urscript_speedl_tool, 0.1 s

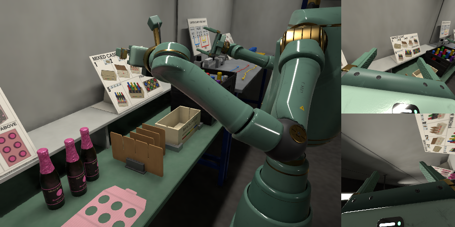R 175 138 1304, -94 -33 -8, -30 92 -25, 110. L -90 116 668, -44 7 90, 89 21 42, 110. Base. Camera 610, 0 41 91, 100 -1 0

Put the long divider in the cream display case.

speedl(in_tool([-0.010, 0.198, 0.013, -1.23, -0.07, -0.85]), a=5) # right
rq_move(0) # right
speedl(in_tool([0.000, 0.000, 0.000, 0.00, 0.00, 0.00]), a=5) # left
rq_move(0) # left
set_base([0.000, 0.000, 0.00])
